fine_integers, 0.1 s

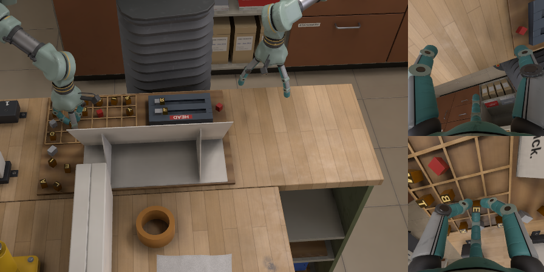R 420 -344 884, 0 0 -100, 65 -76 0, 17, tips 0 -16 147, 15 9 148, -14 8 148. L 443 260 990, 0 0 -100, 0 -100 0, 142, tips 0 82 147, 71 -41 147, -71 -41 147. Base. Camera 1572 -190 2214, -60 14 -78, 19 98 2
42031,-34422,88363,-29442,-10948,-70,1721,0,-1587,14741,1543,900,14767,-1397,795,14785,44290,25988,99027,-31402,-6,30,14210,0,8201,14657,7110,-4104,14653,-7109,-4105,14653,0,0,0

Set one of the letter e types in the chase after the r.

42055,-34406,88422,-29442,-10946,-65,134,0,-1137,14487,950,552,14408,-850,498,14427,44295,25954,99029,-31417,-4,33,14210,0,8202,14656,7110,-4104,14653,-7109,-4105,14653,18,-1,0
